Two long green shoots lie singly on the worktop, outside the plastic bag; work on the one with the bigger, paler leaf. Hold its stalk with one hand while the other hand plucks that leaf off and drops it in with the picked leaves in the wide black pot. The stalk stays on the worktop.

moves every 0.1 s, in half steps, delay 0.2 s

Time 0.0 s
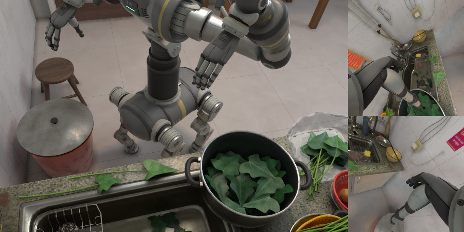C549 R424651453500600500431500428081t513490603i518589604m503590605r489590602l476588586e377609519 L529631400500600500569500572081t513510603i518411604m503410605r489410602l476412586e586648445

hold
Rm500499500
Ri498500500m500484499r500491501l500498501
Ri496500500m500463488r500464495l502480506
Ri496500500m501452468r502446473l505455497
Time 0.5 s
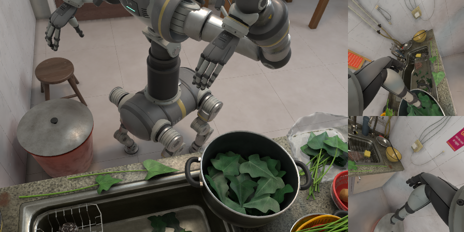C549 R424651453500600500431500428081t513490603i517589604m503586605r489588602l476587586e377609519 L529631400500600500569500572081t513510603i518411604m503410605r489410602l476412586e586648445

Ri497500500m502463463r502456456l506448473
Rm502483472l504466460
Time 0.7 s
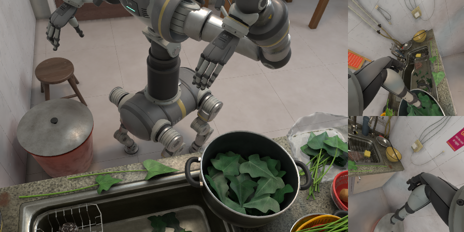C549 R424651453500600500431500428069t513490603i514589604m504553594r489555597l478567591e377609519 L529631400500600500569500572081t513510603i518411604m503410605r489410602l476412586e586648445

hold
Rm500499495l500500487
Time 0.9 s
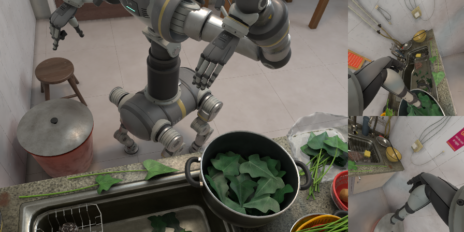C549 R424651453500600500431500428061t513490603i513589604m505537569r491534564l482532565e377609519 L529631400500600500569500572081t513510603i518411604m503410605r489410602l476412586e586648445

Rm500500496r500500495l500501495
R501506492500498500500t500503501i500497501 L496506498500498500500t500497501i500503501m500504500r500504500l500503501
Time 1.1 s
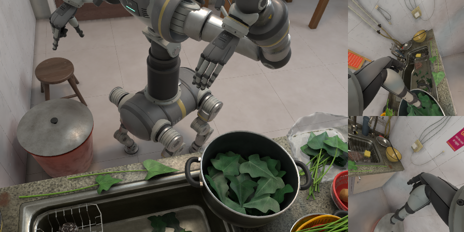C549 R424651453500600500431500428061t513489603i513589604m505536566r491533559l482533552e377609519 L529631400500600500569500572081t513510603i518411604m503410605r489410602l476412586e586648445

R504514480498496500500t500507501i500493501 L489518493500496500500t500493501i500507501m500507500r500507500l500505503e496508496
R505526462498490502500t500509499i500490498 L479534488500492498500t500490501i500510501m500510500r500510500l500507504e496512496
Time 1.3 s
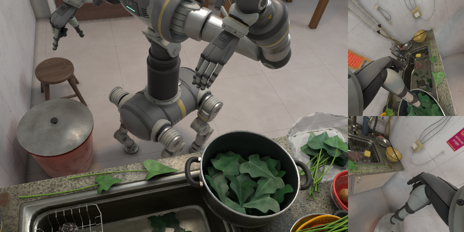C549 R424652453500600500431500427060t513490603i513588604m505536563r491533556l482533550e377610519 L529632400500600500569500573081t513510603i518411604m503411605r489411602l477413586e586648445

R509536445498486502500t500511494i500490493 L467548481502488498500t500489500i500511500m500511500r500511500l500506503e502510502
R512548431496484502500t500511489i500491489 L462562477502486498500t500489500i500510500m500511500r500511500l500506503
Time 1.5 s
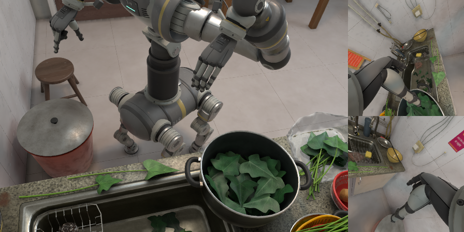C549 R424655449499600499434499425051t513496604i513581605m505536563r491533555l482533550e377612516 L526635399500600500567500574074t513504605i518418606m503417605r490417602l476416588e586650444

R513556421494480502500t500511488i500491489 L456572474502484498500t500489500i500510500m500511500r500511500l500507502e498510498
R513562417494478502500t500510491i500490493 L454576474502482498500t500497500i500502500m500504500r500506500l500508502e497512494
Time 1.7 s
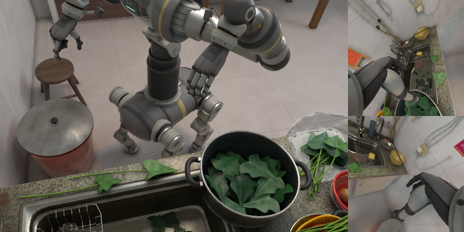C549 R426660441499600498439498421040t513503599i513574599m505536563r491533555l482533550e378615512 L522642396501600501563498578060t513497604i518425605m503424605r490424602l477420590e586650445

R511566419494480502500t501510496i501490497 L454576474500482498500t500488500i500505500m500503500r500506500l500509501e493510489
R513566421492480501500t501510498i501490499 L456578476500482498500t500499500i500501500r500501500l500502500e489506485
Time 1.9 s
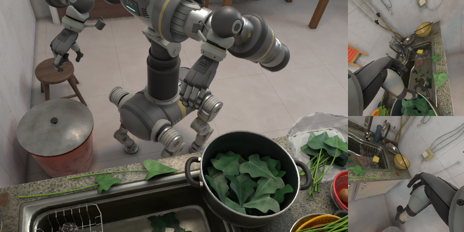C549 R427666432499600496446496416030t513510592i513568592m505536563r491533555l482533550e380620506 L517651393502600502557497582050t513492605i518429606m503429605r490430602l477426592e585651444

R512568423492478501500t501510500i501490500 L458580478502482498500t500496500i500504500m500505500r500504500l500503500e489506483
R512570425494478502500t501509500i501495500 L460582479502482498500t500495500i500503500m500503500l500502500
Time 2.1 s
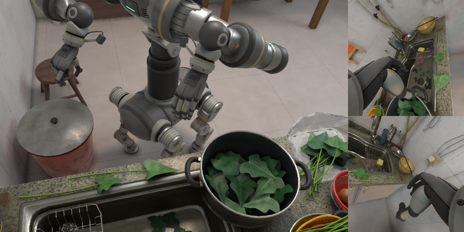C549 R428674423498600493452493412021t514516591i514562592m505536563r491533555l482533550e382625501 L512659391503600503551496586045t513488605i518431606m503430605r490432602l477430592e584652443

R512572425494480502500i501495500 L464582479502482498500t501480496i500510499m500505499r500502500
R510574427494480502500i500497500 L467584481502482498500t500499500i500502500m500502500e484498477
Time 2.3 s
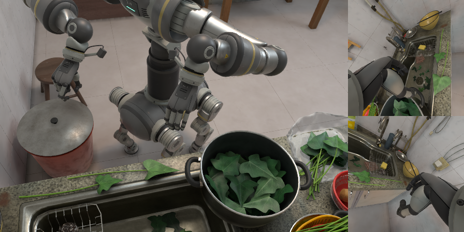C549 R430682414498600491460491409013t514521591i514557592m505536563r491533555l482533550e384631497 L508668388503600504545495589042t513487605i518432606m503433605r490433602l477431592e583652441

R510576429494478502500t500498498i501493497m500500499 L467586481500482498500t500505500
R510580433492478503500t500496500i500499500m500501500 L471586484500482498500
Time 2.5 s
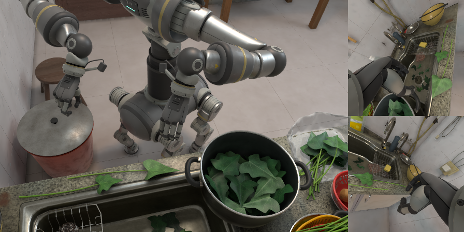C549 R431690406498599489467489406009t515524591i515555592m505536563r491533555l482533550e387637493 L504678386504600505539493592028t513477603i518438605m503435605r490434602l477432592e581652438

R509580437492480503500t500499500m500501500 L475588486502482498500
R509584441494480502500t500502499i500499500m500500501e534586479 L479590488502482498500
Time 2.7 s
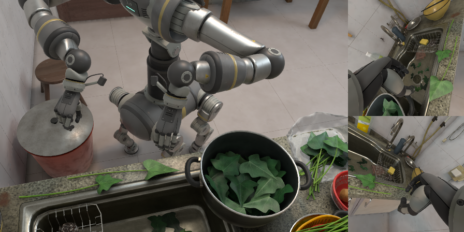C549 R432699398498599486475486404009t515523590i515552590m505537562r491533555l482533550e391643489 L500688384505600506532493594038t513485604i518435606m503434605r490434602l477432592e579651435

R509588443494478502500t500510496i501491496m500500498r500501498l501500498e537610487 L483590491502482498500e472498470
R506592452494478502500t500502500i500501500m500499500r500501500l501500500e543614493 L485590493502482496500
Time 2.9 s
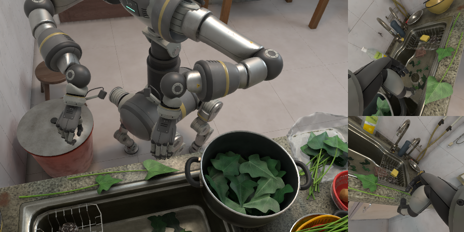C549 R433708392499599484483484403010t515523590i515553591m505537562r491533555l482533550e395652487 L498698383505600507525492596040t513487604i518434606m503434605r490434602l477432592e576650432

R505590460494480502500r500500501l500500501e546598498 L489586493500482498500
R504584472494484502500m500500501e544570498 L494578498500486498500
